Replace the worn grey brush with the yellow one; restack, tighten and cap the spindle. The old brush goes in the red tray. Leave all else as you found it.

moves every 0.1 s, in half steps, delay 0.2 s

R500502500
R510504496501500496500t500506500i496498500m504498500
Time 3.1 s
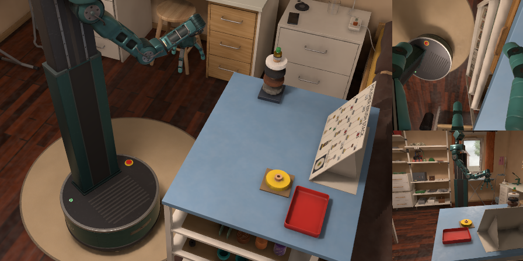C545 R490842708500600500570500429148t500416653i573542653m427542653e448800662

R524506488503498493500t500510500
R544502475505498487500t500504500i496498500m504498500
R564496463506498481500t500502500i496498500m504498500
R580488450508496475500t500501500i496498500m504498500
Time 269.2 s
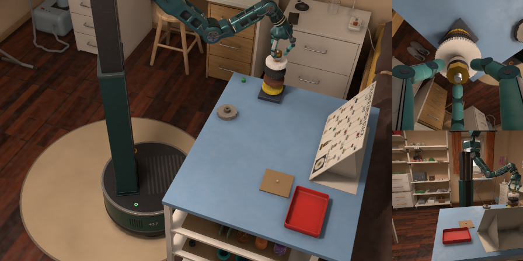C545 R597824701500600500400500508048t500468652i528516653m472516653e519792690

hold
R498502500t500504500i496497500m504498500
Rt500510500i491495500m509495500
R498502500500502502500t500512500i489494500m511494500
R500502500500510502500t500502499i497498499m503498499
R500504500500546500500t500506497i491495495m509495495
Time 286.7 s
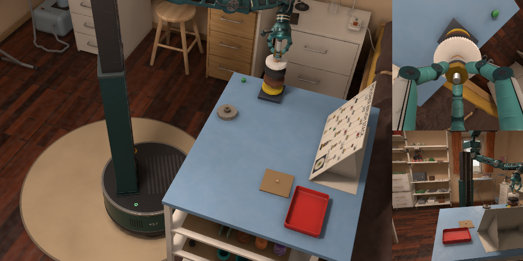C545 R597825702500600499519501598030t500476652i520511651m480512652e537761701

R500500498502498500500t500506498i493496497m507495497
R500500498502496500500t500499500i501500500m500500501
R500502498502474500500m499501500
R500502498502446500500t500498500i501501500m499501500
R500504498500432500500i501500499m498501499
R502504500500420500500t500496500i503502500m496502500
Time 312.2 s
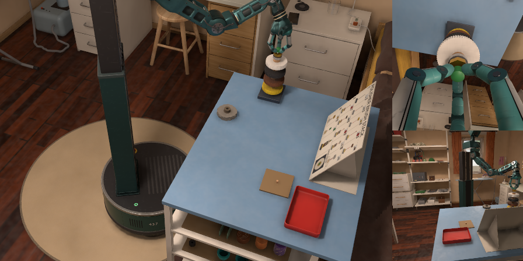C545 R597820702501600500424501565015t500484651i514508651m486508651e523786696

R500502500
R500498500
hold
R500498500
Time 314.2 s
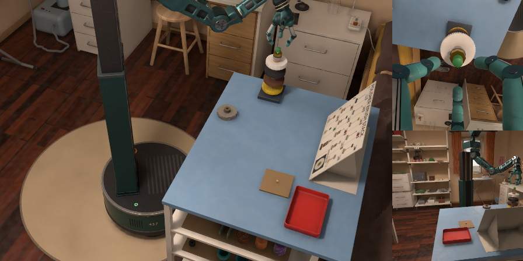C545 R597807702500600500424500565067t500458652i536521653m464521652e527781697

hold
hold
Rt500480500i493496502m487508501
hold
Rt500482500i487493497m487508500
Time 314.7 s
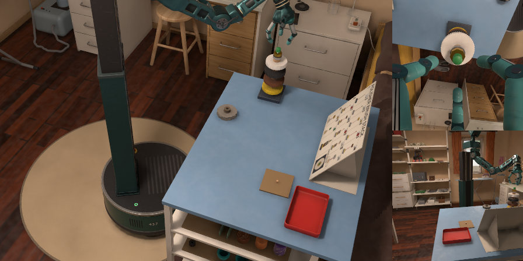C545 R597806702500600500424500565073t500454653i537521653m461523653e527780697

Rt500490500i487493497m486508499
Rt500492500i487493496m488507499
Rt500493500i488493495
Rt500493500i488493494m493504499
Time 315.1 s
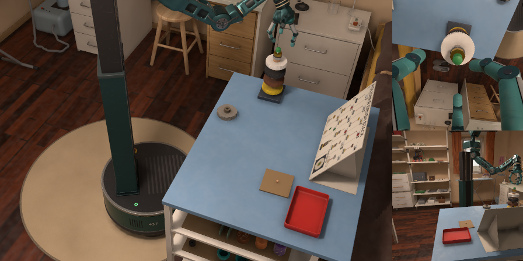C545 R597806702500600500424500565089t500433653i522513651m443533653e527780697

Rt500494500i488493494m495503500
Rt500494500i489493493
Rt500495500i489494493
Ri489494492
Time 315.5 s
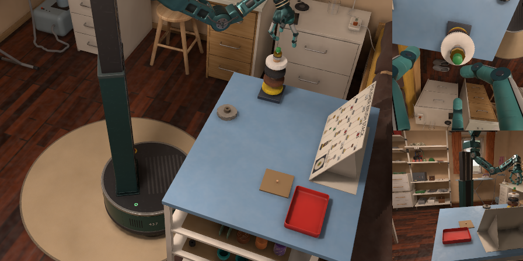C545 R597806702500600500424500565089t500425653i508505644m436537653e527780697

Ri490494492
Ri490494491
R492510496500502498500i491495491
R478520487500506496500i491495490
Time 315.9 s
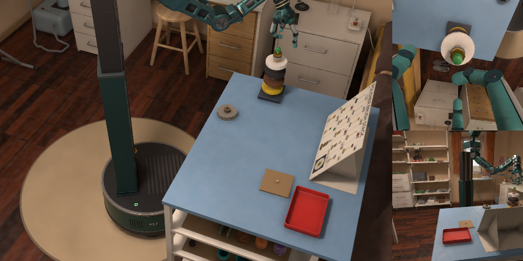C545 R597806702500600500424500565088t500422653i496498635m435537653e527780697

R459540477502510494500i492495490
R441558466502514494500i492496490
R429568460500516492500i493496489
R427570460500516492500i494496489
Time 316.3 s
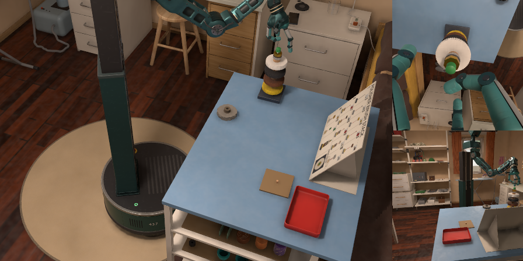C545 R588814697504600501428502570096t500422653i486492623m435537653e518791694

R429572460500516492500i496498491
R429572460500516492500i498499493
R429572460500516492500i499500494
R429572460500516492500t500501500i500500495
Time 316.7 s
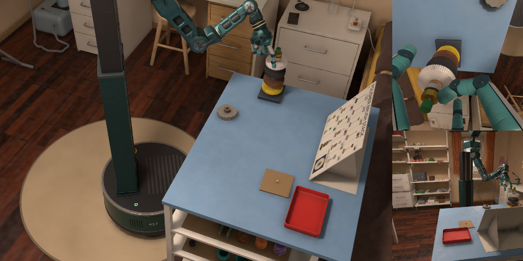C545 R573829688511599500438507578100t500422653i481489612m435537653e499806688

R429572460500516490500t500502500i500500495
R429572460500516490500t500503500i500500495
R429572460500516492500i500500495
R431572460500518492500i500500495
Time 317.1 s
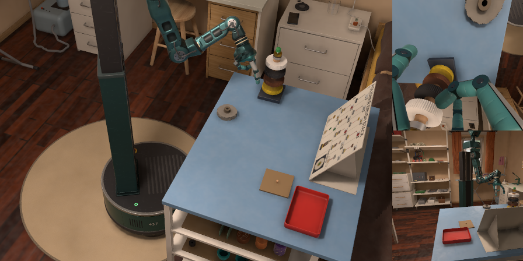C545 R557844679518598499449510585099t500424653i481489606m435537653e477814682

R431572460500518492500i501500495
R431572460500516490500
R433568462500514490500
R441560466500514492500
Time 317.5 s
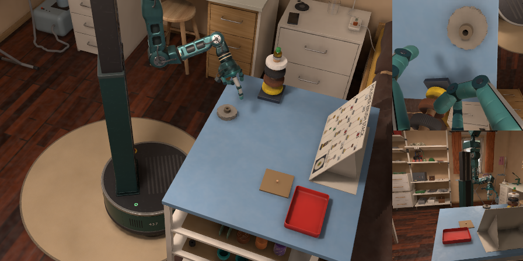C545 R542859670525597497461513591097t500425653i481489600m435537653e456816678

R457544477500510496500
R474530485498506498500t500501500
R490516494t500502500
hold
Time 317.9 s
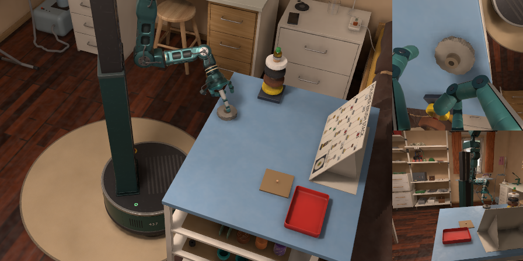C545 R533869664528596495468514594097t500425653i481489599m435537653e445815676

R498502500500502500500
hold
R500502500500500500500
R502506500
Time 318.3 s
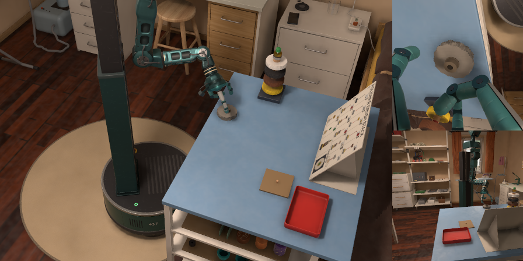C545 R532869664529596495469515594096t500427653i481489599m435537653e445815676

R502520500t500501500
R502538500
R502556500
R502566500
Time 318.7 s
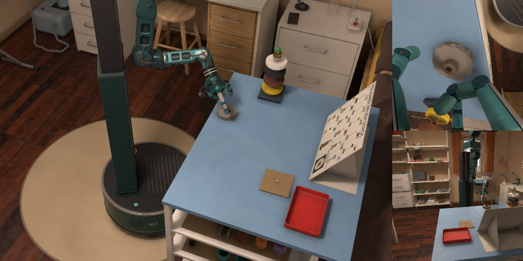C545 R532873664529596495469515594096t500428653i481489599m435537653e445815676

R500556500
R500536500
R500518500
hold
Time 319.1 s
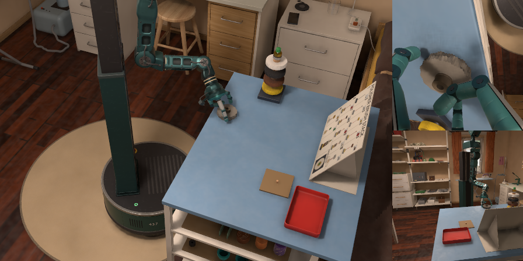C545 R533884664529596495469514594095t500428653i481489599m435537653e447815677

hold
Rt500501499m506497500
Rt500514503m514492503
R500504500t500514502m514492502
Rt500513502m514492501
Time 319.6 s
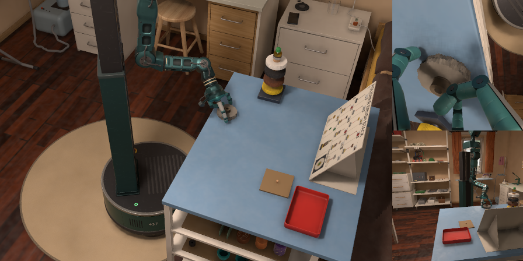C545 R533884664529596495469515594090t500431653i481489599m440534653e447815677

Rm514492501
Rt500508501
Rm514492501
Rt500509500
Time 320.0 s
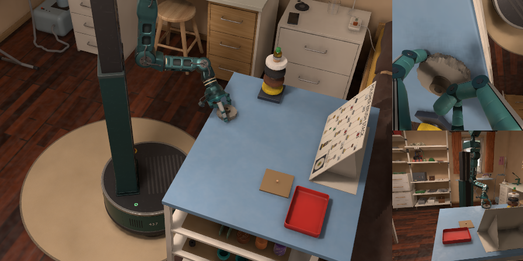C545 R533885664529596495469515594081t500437655i481489599m446531654e447815677

hold
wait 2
R500484500
R500462500
R500440506500498500500
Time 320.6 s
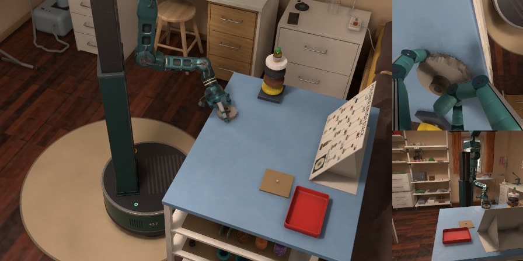C545 R532884664529596495469514594081t500437654i481489599m447531655e447815677

R496426514500494500500
R491426534500486500500
R486436554500476500500
R482448569500470500500
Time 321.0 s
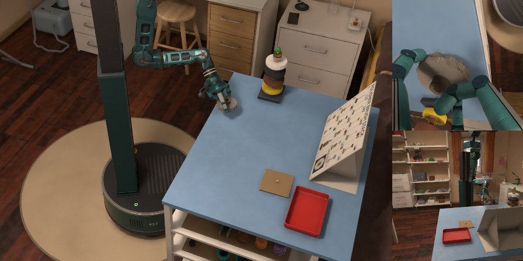C545 R531868668529596496464515592081t500436654i481489599m447531655e443815675

R480458579500466500500
R479462585502464500500
R479464585502464500500
R479464585502464500500
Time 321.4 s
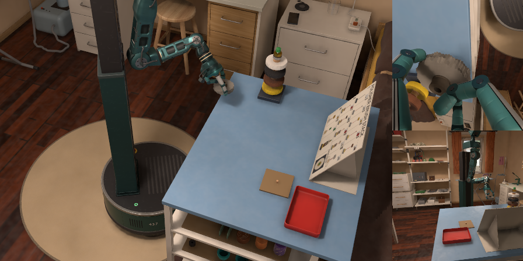C545 R527857684529596503443515581081t500436654i481489599m447530655e441814669

R481464585502464502500
R483462586502464502500
R484464584500466500500
R484466580500468500500
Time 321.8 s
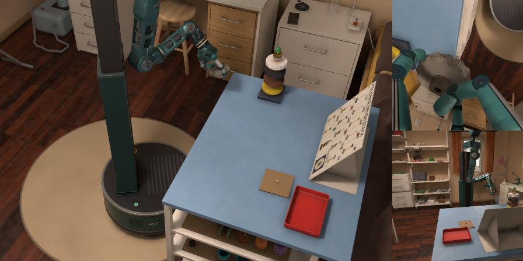C545 R523850701527596510426515565081t500436654i481489599m447530655e444814666

R486470572502470500500
R490480552502478500500
R495488532502486502500
R498496514
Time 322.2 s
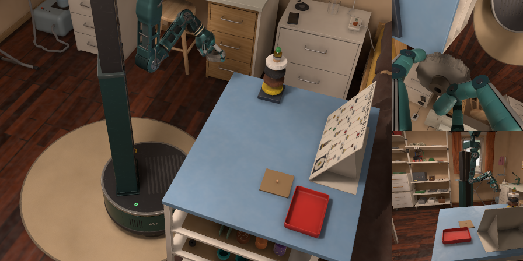C545 R519842717525596515413515546081t500436654i481489599m447530655e451815668

hold
R500502500
hold
E502500
E519500
E548500
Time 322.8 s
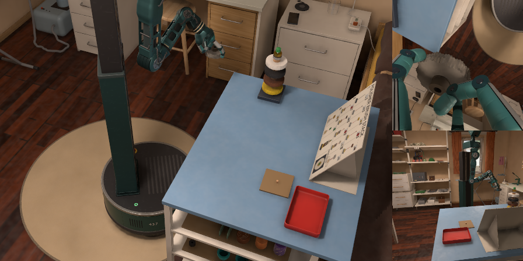C545 R519841720523596517411514543081t500436654i481489599m447530655e453816669

E579500
E595500
E591500
E565500
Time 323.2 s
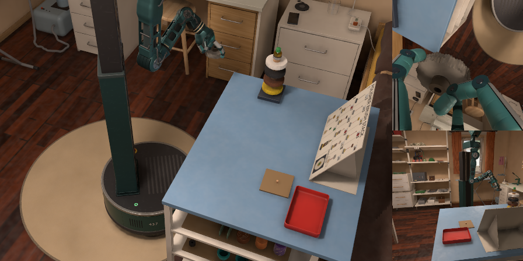C545 R519841720523596517411514543081t500436654i481489599m447530655e453816669

hold
hold
hold
hold
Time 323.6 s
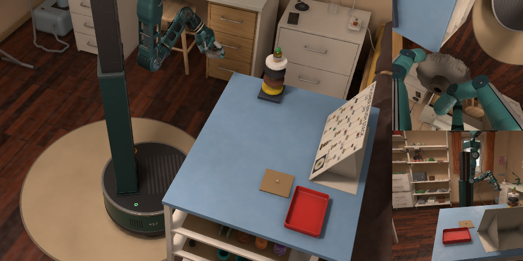C545 R519841720523596517411514543081t500436654i481489599m447530655e453816669

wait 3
B500500499
B500500495
B500500489
B500500483
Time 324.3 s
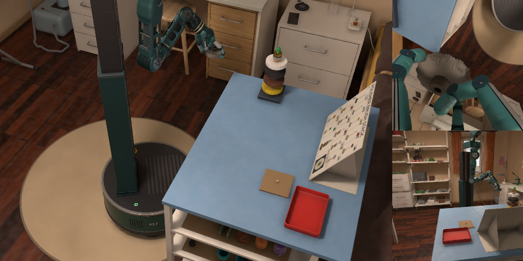C545 R519841720523596517411514543081t500436654i481489599m447530655e453816669

B500500478
B500500473
R501502498 B500500469
B500500464
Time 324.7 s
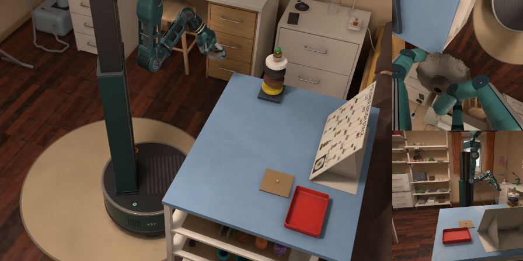C545 R521841716524596516413514547081t500436654i481489599m447530655e453816669

B500500459
B500500455
B500500451
B500500446
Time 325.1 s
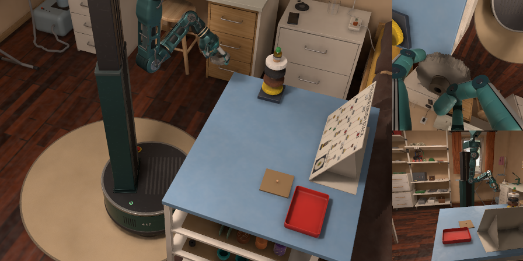C545 R525841705526596513420514558081t500436654i481489599m447530655e452816667

B500500442
B500500438
B500500435
B500500432
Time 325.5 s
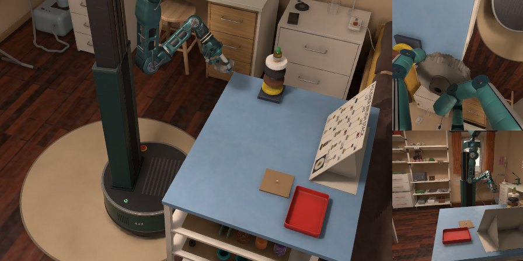C545 R529841691528596508430514570081t500436654i481489599m447530655e450816665

B500500429
B500500426
R500502498 B500500423
B500500421
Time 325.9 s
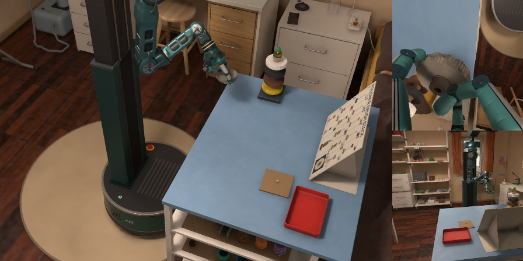C545 R531841674529596503444514582081t500436654i481489599m447530655e448816664

B500500419
B500500417
B500500416
B500500415
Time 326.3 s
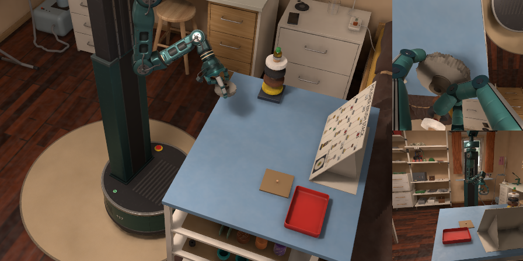C545 R527841650528596495468514594081t500436654i481489599m447530655e444816662

B500500415
B500500414
B500500414
B500500413
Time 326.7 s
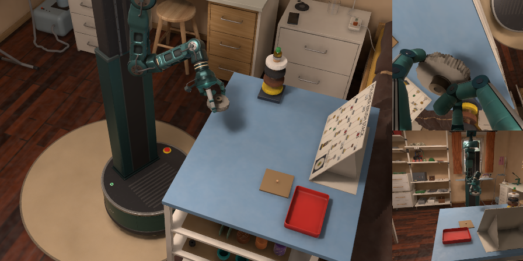C545 R518841628526596488493514599081t500436654i481489599m447530655e441816661

B500500414
B500500415
B500500416
B500500417
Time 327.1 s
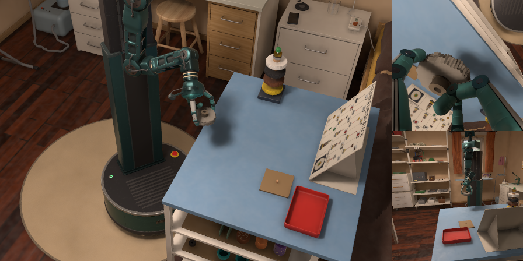C545 R503841610522596482519514597081t500436654i481489599m447530655e437816661

B500500420
B500500422
B500500423
B500500426
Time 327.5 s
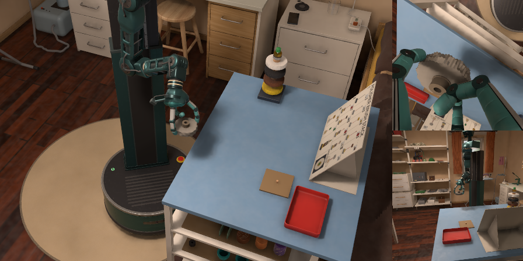C545 R487841598518596477540514591081t500436654i481489599m447530655e435816662

B500500430
B500500432
B500500436
B500500441
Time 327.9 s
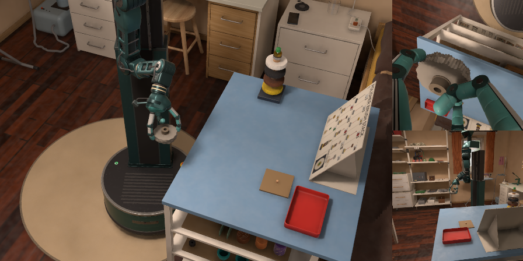C545 R466841588512596474561514578081t500436654i481489599m447530655e431816664

R502502500 B500500444
B500500447
B500500452
B500500456
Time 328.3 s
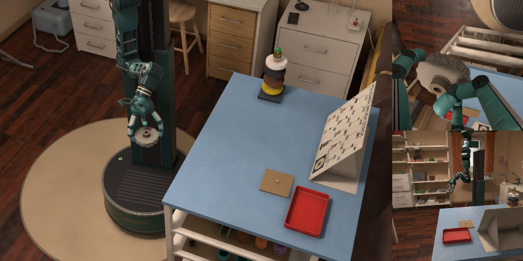C545 R450841585507596472574514566081t500436654i481489599m447530655e429816666

B500500461
B500500465
B500500471
B500500476
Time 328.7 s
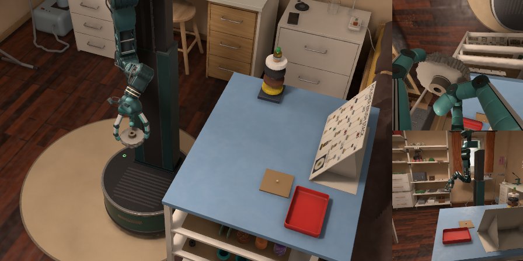C545 R440841584503596471581514557081t500436654i481489599m447530655e428816667

B500500480
B500500485
R502502500 B500500491
B500500496
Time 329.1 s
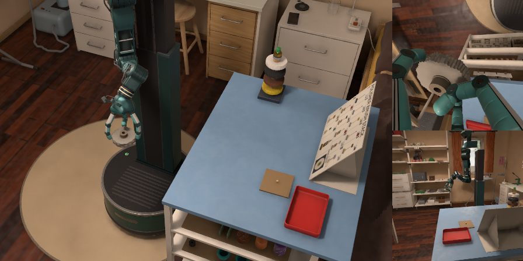C545 R432841585501596471586514550081t500436654i481489599m447530655e428816668

hold
hold
B500500500
B506500494
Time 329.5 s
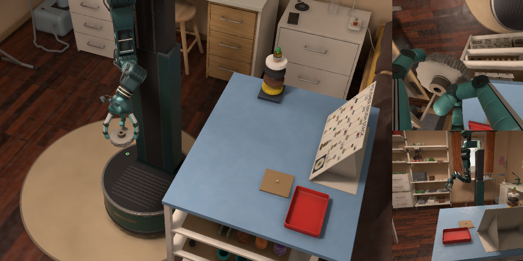C545 R431841585501596471586514549081t500436654i481489599m447530655e428816668

B519500482
B533499468
B545498457
R493506491 B554498449
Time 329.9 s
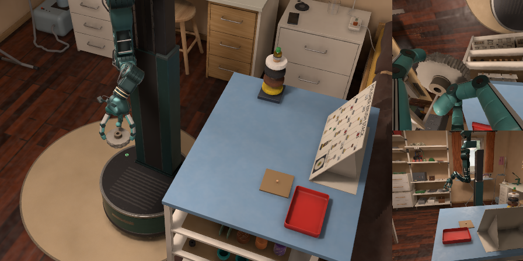C545 R427840582499596470588515545081t500436654i481489599m447530655e426816665

B558497446
R496502501 B557497446
B551498452
B541498462
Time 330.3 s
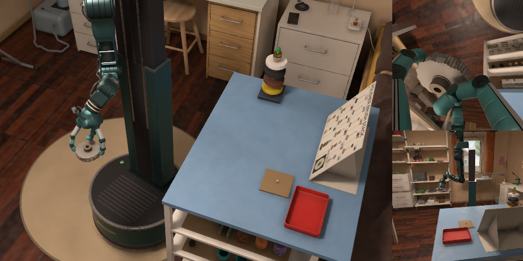C545 R399841563495596472594514531081t500436654i481489599m447530655e413816648

B528499473
R506500504 B514500489
R508500503 B505500500
B504500506
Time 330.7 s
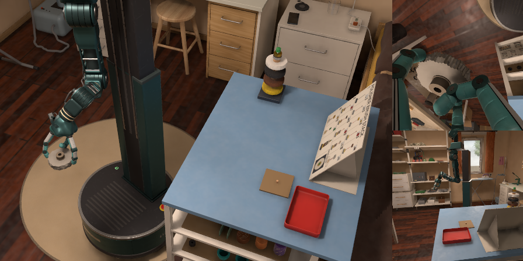C545 R379841554493596473597514521081t500436654i481489599m447530655e401816635

B508500511
B513500516
B517500520
B521500525
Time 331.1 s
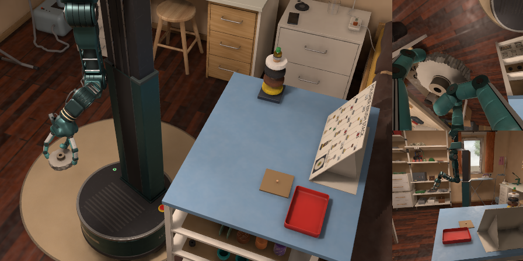C545 R381840551493596472596514524081t500436654i481489599m447530655e398816632

B525500530
B530501535
R502502499 B533501540
B536501543
